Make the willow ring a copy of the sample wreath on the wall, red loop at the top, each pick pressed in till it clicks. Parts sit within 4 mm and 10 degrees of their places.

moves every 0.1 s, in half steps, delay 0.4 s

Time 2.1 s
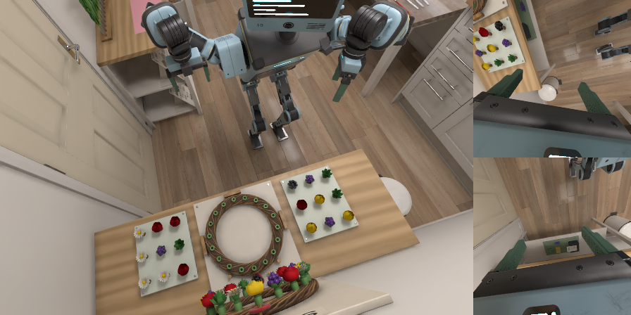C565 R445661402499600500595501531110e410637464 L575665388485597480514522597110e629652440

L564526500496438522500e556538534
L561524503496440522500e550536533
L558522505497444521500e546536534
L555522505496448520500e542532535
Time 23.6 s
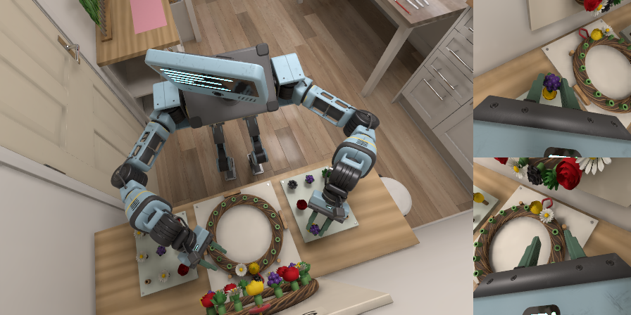C565 R465703254558573464448500415047e383692322 L544703273466571438412499547032e601695369

R404518530508516509500 L401524438
R429520522507514508500 L433530447
R457518514505510506500 L463530463
R482512507 L489520481
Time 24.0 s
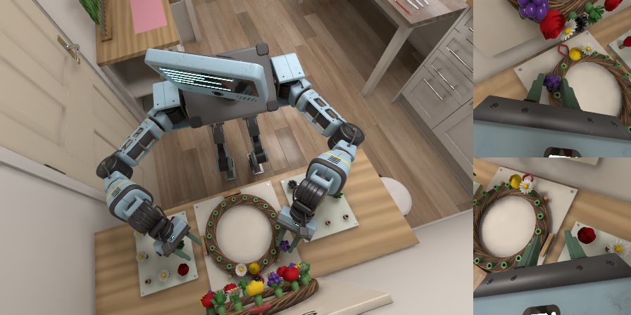C565 R442705261549578461438501422047e366692330 L518703260466571438412499547032e582692353

hold
hold
hold
R499512498498500501500 L502506499
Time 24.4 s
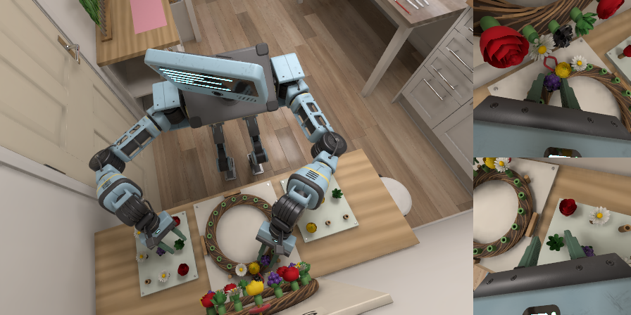C565 R429709265542582461431500428047e357692338 L505709251466571438412499547032e566692345

R497526500 L500514497
R497534500 L500520497
R500530500 L500524500
R500526500 L501530502
R500518500 L500536500
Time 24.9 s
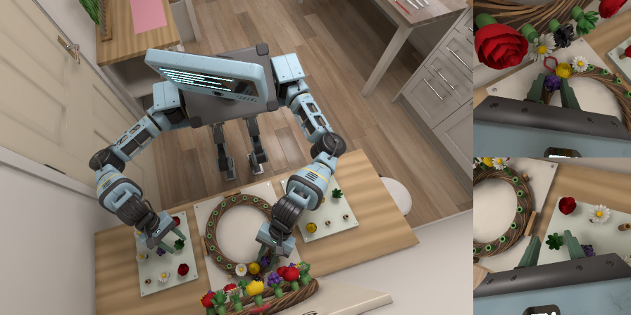C565 R429710265541582460431500428047e356693339 L505709250466571438412499547032e566693345

R500510500 L500530500
R500506497500502500460 L500528500
R500502497500502500460 L500516500
R500500497500500500460 L500504500506500498516
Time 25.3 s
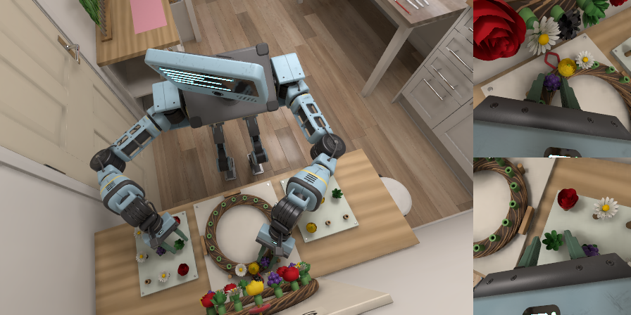C565 R428716265541582460431500428047e355695340 L505714250466570437412499547032e566696345

R500500497500500500490 L500502500
R500500500500500500490 L500500500
R500500500500500500490
R500500500
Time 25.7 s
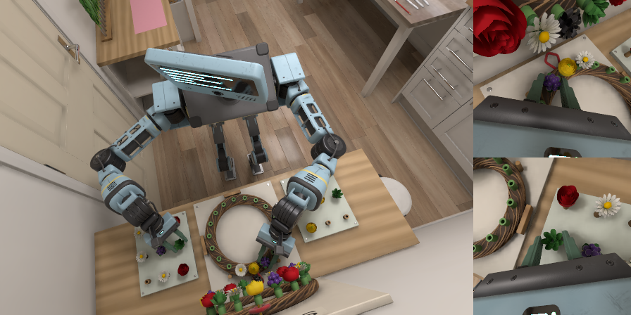C565 R428718265541582460430499428036e355696340 L505714250466569436412499547032e567696345

hold
hold
hold
hold
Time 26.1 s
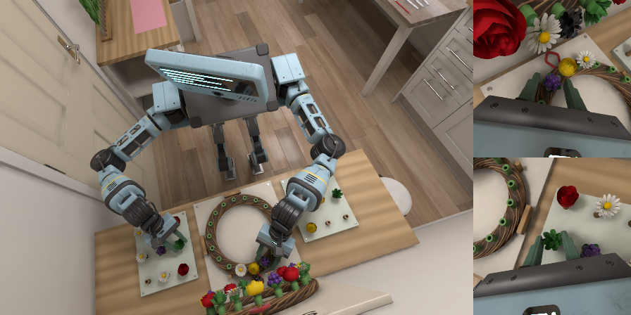C565 R428718265541582460430499428035e355696340 L505714250466571438412499547048e566696345

R500484500 L505490509
R503462497 L513474524
R523438493e523470477 L527454543
R550428488 L542444557
R584446480 L567458561502502499500
R608472472 L588480558503504497500
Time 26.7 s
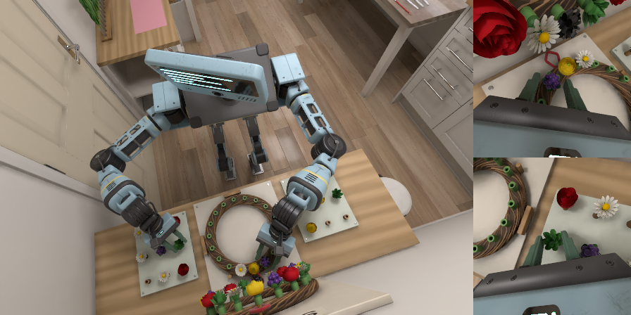C565 R428715265541582460430500428035e355696340 L506713251466571438412499547048e567695345

R618492468 L601502552506506498500e579504554
R617502464 L603512548507508496500e574504557
R609516455 L602518547507508496500
R597530450 L596522543507508496500
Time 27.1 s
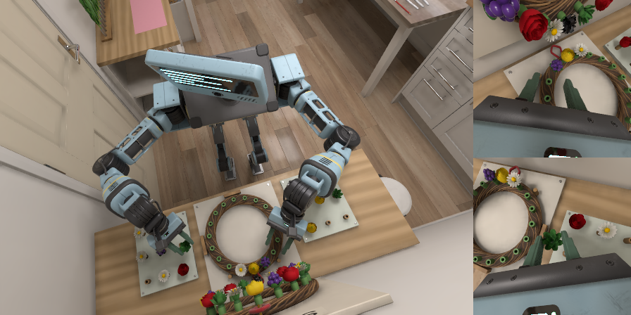C565 R441703262541582460430500428035e364689332 L517703263467571438412500548048e579693351

R570530455 L573522532507506496500
R542524466 L544522520
R515512481 L516514510502502499500
R502506493 L505504503
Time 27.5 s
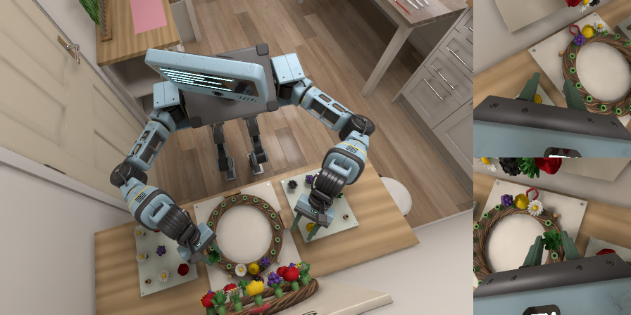C565 R466705253541582460430500428035e385687321 L539706274465574443415500552048e595694363

hold
hold
R500508500500498500500 L500512500
R499516498 L500526500502502499500
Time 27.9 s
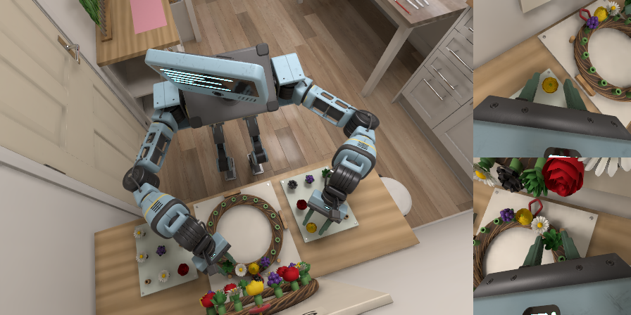C565 R474709247541582460430500428035e397688318 L547709278465576445416500554048e601696369

R499520498 L501534502
R500522500 L500532500501500502500
R500530500 L500524500
R500536500 L500516500
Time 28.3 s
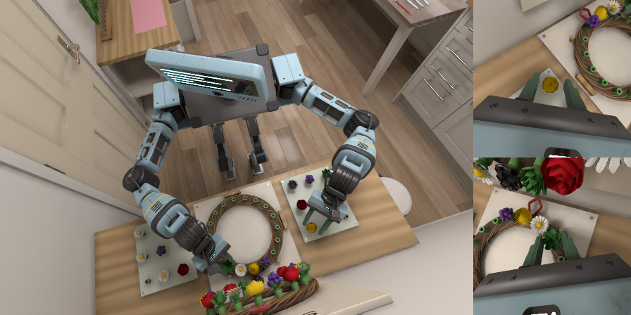C565 R474710247541582460431500428035e396689318 L547711278465576446416500554048e601697369

R498530501 L500510500
L500506497500500500460
R499516498 L500502497500500500460
R499506498504500505512 L500502497500500500460
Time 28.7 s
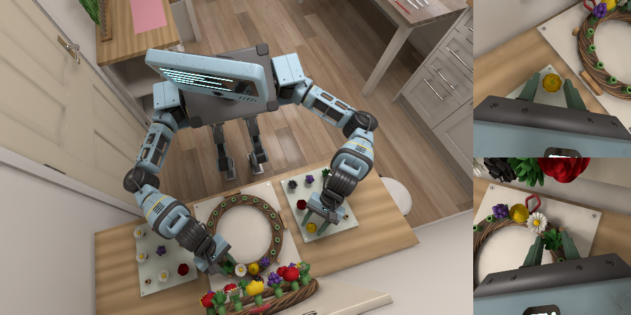C565 R474714247542581459431500428035e396691318 L547716278465577446416500555048e602700370

R499502498 L500500497500500500463
hold
R501496502 L500500500
hold
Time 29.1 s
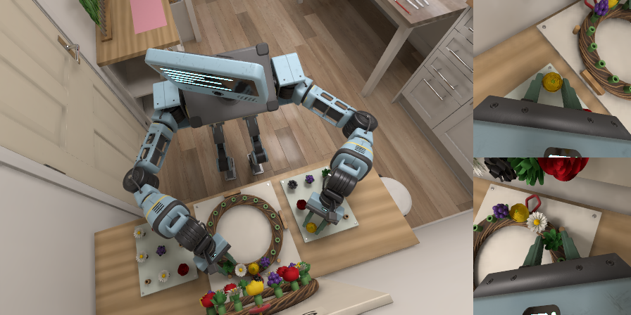C565 R474714247542581459431500428035e395692318 L547717278465577446416500555036e602700371

hold
hold
R494488505 L500482500
R485472513 L496462498
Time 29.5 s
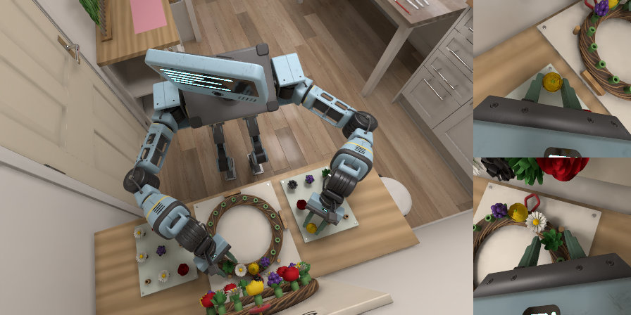C565 R474714247541582460431499428047e396691318 L547717278465577446416500555036e602700370

R470452523 L475438495
R454442529 L447428494
R426454525503502500500 L414446490
R405480516504502502500 L389476485e446472447
R395498507505502503500e433498527 L376494483
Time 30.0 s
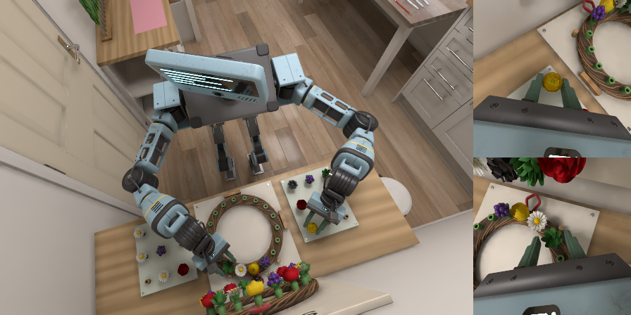C565 R472712248541582460431499428047e394690318 L547714278465577446416500555036e601699370

R394504503507504505500e438498530 L376496483
R394504503507504508500e443498532 L376498483
R392512504507504508500e445504532 L376502483
R392512504508504506500e451502529 L376502483
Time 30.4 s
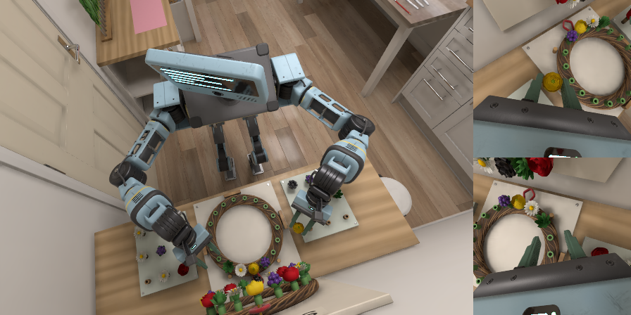C565 R458703253540582460430500429047e382687322 L530703275464577446416499555036e592692360

R394506503508504506500 L376498483
R394508503507504508500 L378504485499498498500
R394506503505504506500 L378502479
R395510504507504505500 L384516474
